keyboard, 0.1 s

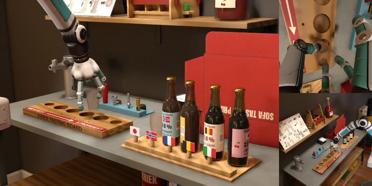R -190 380 1538, 17 94 29, 98 -15 -11, 45, tips 0 -29 146, 90 -29 145, 18 25 146, -18 25 146, -90 -29 145. Camera 510, -1 24 97, 100 2 0

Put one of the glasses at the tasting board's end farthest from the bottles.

> a16 w17 q2 x15
